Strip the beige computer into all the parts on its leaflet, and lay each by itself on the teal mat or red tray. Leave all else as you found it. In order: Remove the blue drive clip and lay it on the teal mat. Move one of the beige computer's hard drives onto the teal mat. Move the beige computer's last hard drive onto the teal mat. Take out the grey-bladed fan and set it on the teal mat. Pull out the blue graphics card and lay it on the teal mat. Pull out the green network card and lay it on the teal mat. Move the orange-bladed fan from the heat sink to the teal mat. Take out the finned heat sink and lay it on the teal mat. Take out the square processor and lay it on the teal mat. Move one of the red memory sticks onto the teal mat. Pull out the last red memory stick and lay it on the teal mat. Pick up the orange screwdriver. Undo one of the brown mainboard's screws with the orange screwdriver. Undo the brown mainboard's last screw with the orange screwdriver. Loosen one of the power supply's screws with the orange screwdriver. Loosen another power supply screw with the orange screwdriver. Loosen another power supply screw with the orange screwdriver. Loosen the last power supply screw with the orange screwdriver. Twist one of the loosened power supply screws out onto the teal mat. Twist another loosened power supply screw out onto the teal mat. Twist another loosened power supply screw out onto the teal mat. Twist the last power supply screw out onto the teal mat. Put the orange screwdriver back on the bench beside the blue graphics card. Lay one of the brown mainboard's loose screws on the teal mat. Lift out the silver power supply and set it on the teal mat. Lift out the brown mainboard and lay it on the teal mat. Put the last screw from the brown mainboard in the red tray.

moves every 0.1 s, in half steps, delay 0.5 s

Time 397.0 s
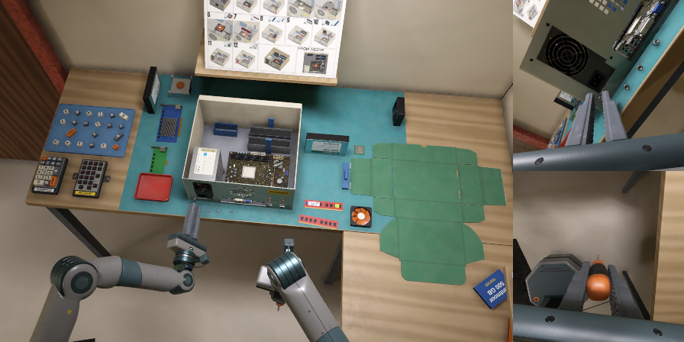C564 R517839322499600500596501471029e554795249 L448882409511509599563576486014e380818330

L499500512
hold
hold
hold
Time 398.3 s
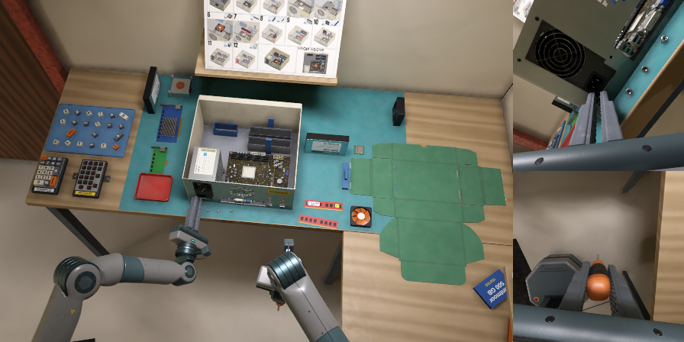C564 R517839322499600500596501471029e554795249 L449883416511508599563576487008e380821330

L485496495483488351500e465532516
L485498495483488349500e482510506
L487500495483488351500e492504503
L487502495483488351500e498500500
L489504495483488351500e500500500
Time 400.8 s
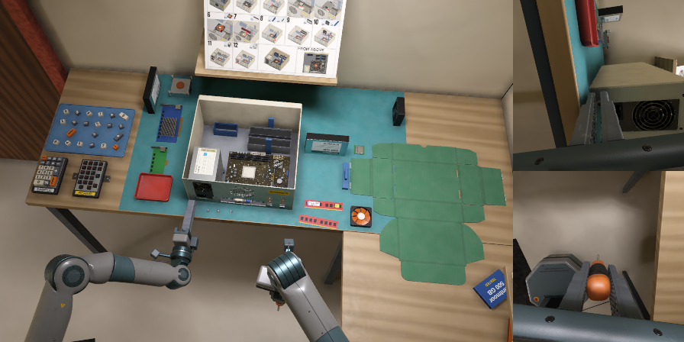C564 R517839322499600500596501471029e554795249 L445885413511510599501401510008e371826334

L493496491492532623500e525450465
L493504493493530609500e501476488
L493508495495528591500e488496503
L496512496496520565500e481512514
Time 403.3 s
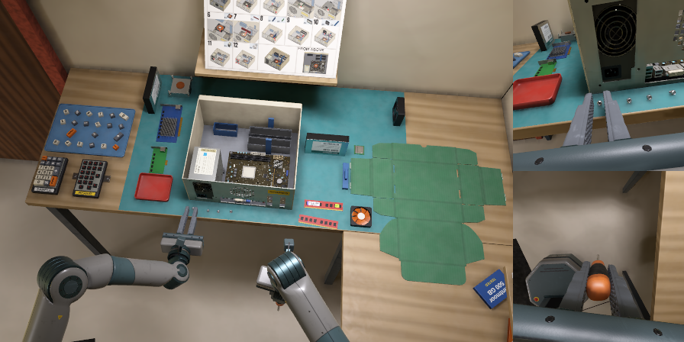C564 R517839322499600500596501471029e554795249 L445883406510534593599500490018e378803324

hold
hold
hold
R498492498 L498492498
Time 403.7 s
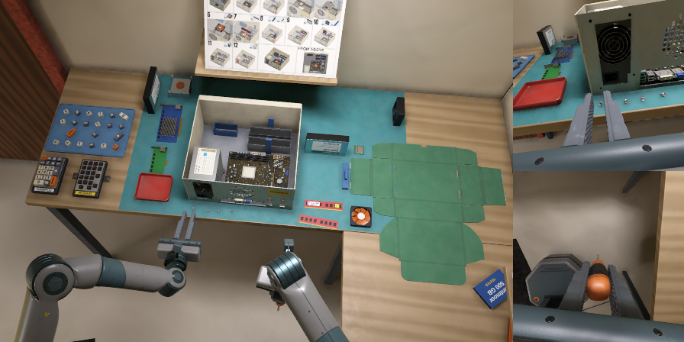C564 R517839322499600500596501471029e554795249 L444876399510534593599500490018e371801326

R498484498e498488504 L498484498e502490502
R498472498e498476504 L498472498e502478502
R498460496e500462504 L498460498e502466502
R498450496e500452504 L498450496e502456502
R498438496e498444504 L498440498e502448502
R498428498e496438504 L498430498e500440500
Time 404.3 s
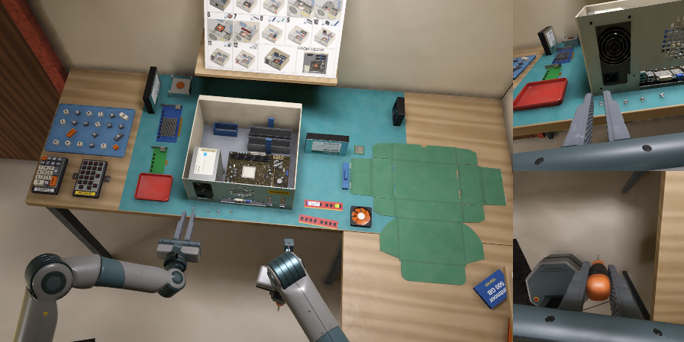C564 R517839322499600500596501471029e554795249 L444876399510534593599500490018e370801326

R496428498e497438506 L498428498e500440498
R496432498e497440506 L498432498e500442500
R498436498e498442504 L498438498e502446502
R498438498e498442504 L498440498e502446502
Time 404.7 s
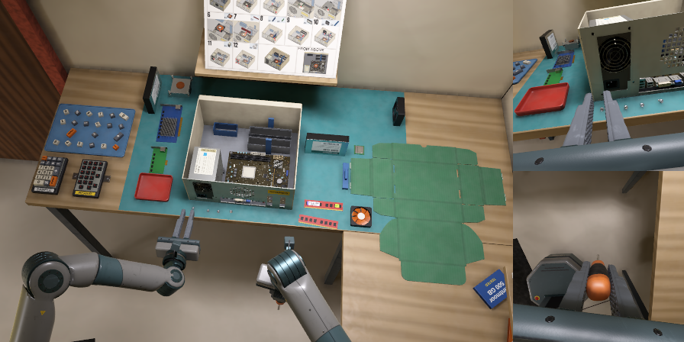C564 R517834322499600500596501471029e554790249 L444871399510534593599500490018e370796326

R498438498e498442504 L498440498e502446502
R498438498e498442504 L498438498e502446502
R498440496e498442504 L498440498e502446502
R498438496e498442504 L498440498e502446502
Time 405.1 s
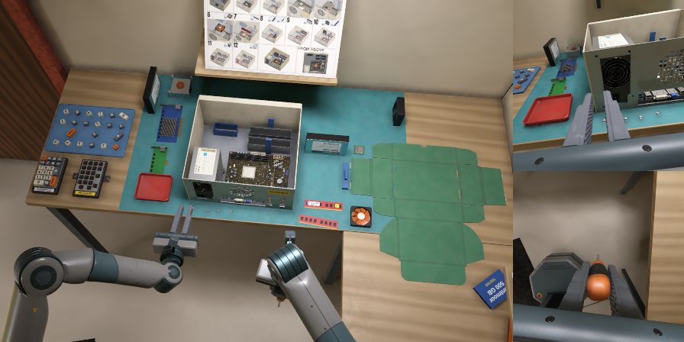C564 R517823322499600500596501471029e554780249 L444860399510534593599500490018e369786326

R498440498e498444504 L498442498e504448502
R498442498e498446504 L498444496e504448502
R496444498e500446504 L498444496e504450502
R496442498e500444504 L498442498e502448502
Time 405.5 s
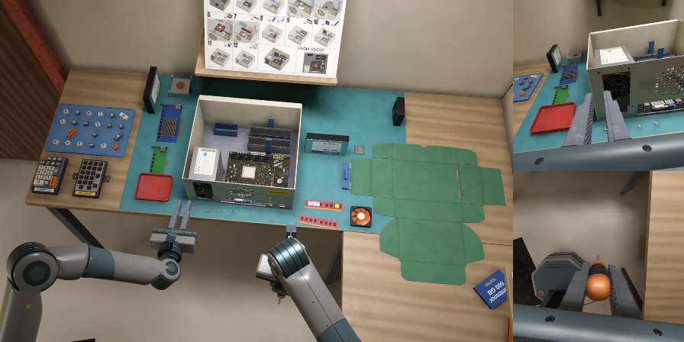C564 R517814322499600500596501471029e554771249 L444851399510534593599500490018e369777326

R496440498e500442504 L498440498e502448502
R498438496e498442504 L498440498e502446502
R498440496e498444504 L498440498e502448502
R498440496e498446504 L498442498e502448502
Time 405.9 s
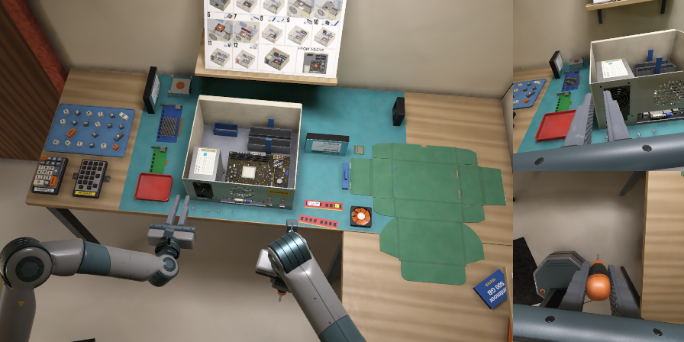C564 R517805322499600500596501471029e554762249 L444842399510534593599500490018e370768325

R498444498e498446504 L498442498e502450502
R498442498e498446504 L498442498e502450502
R498444498e498446504 L498444498e502450502
R496444498e498446504 L496444496e502450502
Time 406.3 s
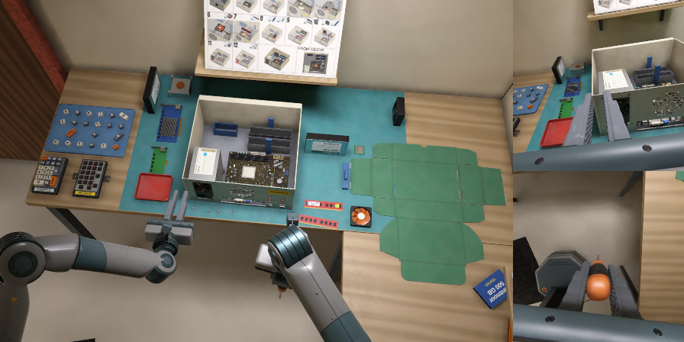C564 R517796322499600500596501471029e554752249 L444833399510534593599500490018e370759326

R496442496e499446506 L496444496e502450502
R496446496e500448504 L498446496e502452504
R498452496e502450504 L498452498e505456506
R498462498e502458504 L498464498e507466505
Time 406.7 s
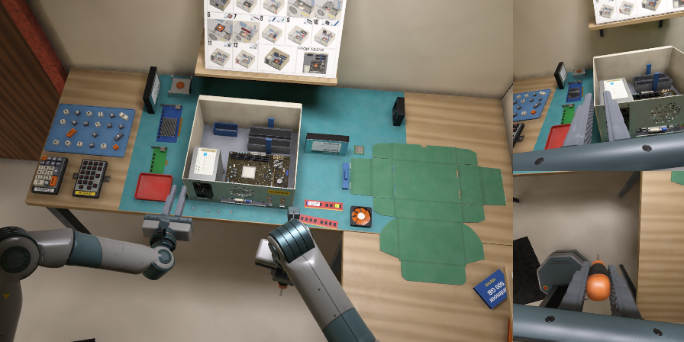C564 R517787322499600500596501471029e554744249 L444824399510534593599500490018e370750325

R498474498 L498476498
hold
hold
hold
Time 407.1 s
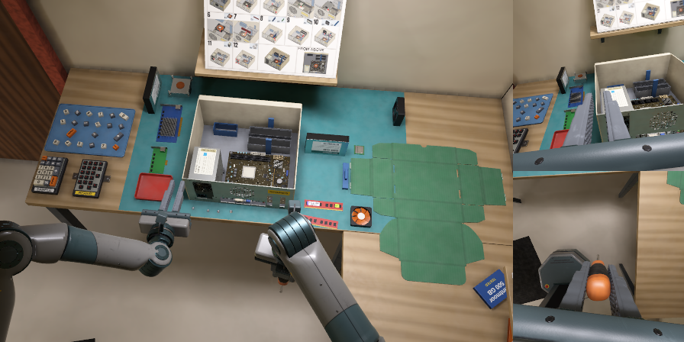C564 R517779322499600500596501471029e554735249 L444816399510534593599500490018e369742325

R470506503500524502500 L487498487484504484500
R443518510499550506500 L476504478467508467500
R413530517497578510500e475476529 L463508468445510449500
R396534523495592513500e472476537 L454512458432508441532
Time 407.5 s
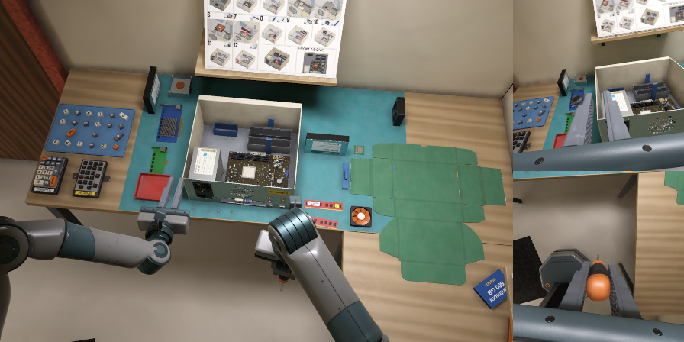C564 R517774322499600500596501471029e554730249 L444812399510534593599500490018e370737326

R388538523493602513500e472484545 L449512451421504438500
R386540524491606513500e475496555 L448510443416498440500
R388542523489606515500e471494555 L448506439412492443500
R388542525489606515500e463484552 L445502437412488445500
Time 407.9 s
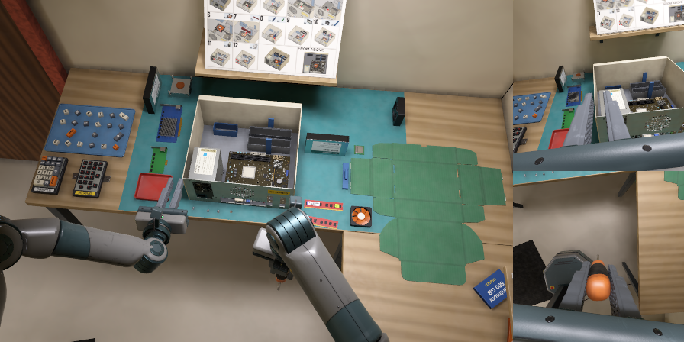C564 R515775323498600500592502461029e554729250 L443812398513540591599493489018e364736327

R386540526487606515500e461490556 L439500436410482447500
R384540526485608514500e460492560 L433498434408478449500
R382540524481608514500e454486559 L429496433407476453500
R384542526479606514500e448482560 L429496431407474455500
